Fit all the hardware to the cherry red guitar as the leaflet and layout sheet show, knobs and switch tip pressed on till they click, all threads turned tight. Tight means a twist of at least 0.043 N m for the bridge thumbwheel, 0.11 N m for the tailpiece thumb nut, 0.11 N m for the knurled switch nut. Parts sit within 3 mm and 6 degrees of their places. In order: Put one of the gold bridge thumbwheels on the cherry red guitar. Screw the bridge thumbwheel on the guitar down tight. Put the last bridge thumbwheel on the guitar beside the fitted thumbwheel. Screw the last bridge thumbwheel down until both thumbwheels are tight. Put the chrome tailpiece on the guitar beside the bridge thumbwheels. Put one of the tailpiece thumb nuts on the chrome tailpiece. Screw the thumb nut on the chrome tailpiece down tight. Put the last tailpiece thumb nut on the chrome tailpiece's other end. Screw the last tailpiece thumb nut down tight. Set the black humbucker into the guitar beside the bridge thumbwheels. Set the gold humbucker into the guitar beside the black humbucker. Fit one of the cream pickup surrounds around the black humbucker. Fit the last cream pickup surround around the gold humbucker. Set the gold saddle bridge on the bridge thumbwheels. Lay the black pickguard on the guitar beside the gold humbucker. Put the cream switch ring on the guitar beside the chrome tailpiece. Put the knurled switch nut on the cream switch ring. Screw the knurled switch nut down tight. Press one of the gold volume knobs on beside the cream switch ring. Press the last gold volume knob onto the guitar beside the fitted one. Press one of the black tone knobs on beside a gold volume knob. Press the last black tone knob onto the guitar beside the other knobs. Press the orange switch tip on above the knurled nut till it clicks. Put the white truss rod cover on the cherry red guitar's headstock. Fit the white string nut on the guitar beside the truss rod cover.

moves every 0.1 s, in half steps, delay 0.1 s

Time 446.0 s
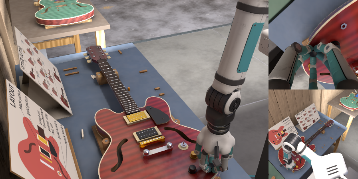C534 R551680409500600500460500592015t500485646i514495646m509512646r491512646l485494645e579522430

R501520502
R503520501i490503494r508490494l510504494
R501498502
hold
hold
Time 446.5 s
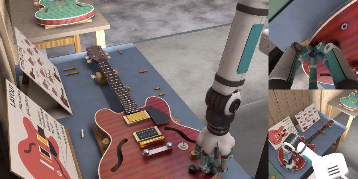C534 R551681409500600500460500592015t500485646i514495645m509512646r490513646l485494645e579522429

R501500502
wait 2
R503500501t500504498i495502498m497495497r504494497l505502498
R503498501t500499500i499500500m500499500r500499500l501500500
Ri501500500m500501500r499500500l499500500
R502494504t500499500r500500499
R499482512i501499499m500500499r500500499l499499499
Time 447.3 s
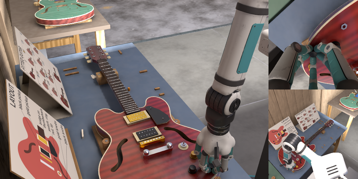C534 R551680409500600500460500592018t500484646i515496646m509514647r489514647l484494646e579522429

R495468525t500499499m501500499r500501499l499499499
R481466556499498498500t500495499i504498499m503504500r497504500l495498500
R469472590499496498500t500491499i509497501m506507500r495507500l491497501
R458480613499494498500t500488501i512496502m508510501r493510501l488497502
R458486622501492497500t500488501i514496502m508511501r492511501l487496501
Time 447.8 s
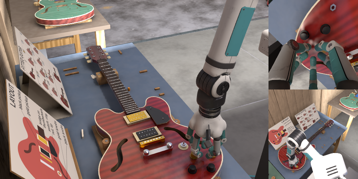C534 R546674422501600499458501591029t500476646i521493645m512518646r487518646l478492646e579517438

R458492625501490497500t500489501i513496501m508511501r492511501l487496501
R456496625501490497500t500489500i513496500m508510500r493510500l487496500
R456498625500488496500t500488500i512496500m508510500r493510500l487496500
R456498625500488496500t500488500i512496500m508510500r493510500l488496500
R456498625501488497500t500488500i512496500m507510500r493510500l488496500
